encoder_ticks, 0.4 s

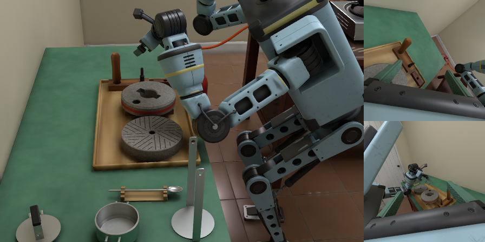R joints 84 34 13 142 -83 81 14, 376 -172 364, 43 90 -7, 90 -43 5, 110. L joints 90 24 -19 114 -103 94 28, 537 97 222, 32 -75 -57, -64 -62 46, 110. Torso joints 283. Camera 473 1429 795, -3 -83 -55, -100 2 3
3003,2432,2194,3658,1098,2969,2202,110,3070,2326,1832,3344,879,3114,2372,110,283

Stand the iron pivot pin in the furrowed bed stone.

3002,2432,2195,3658,1099,2969,2201,110,3190,2292,1629,3271,827,3145,2456,110,284
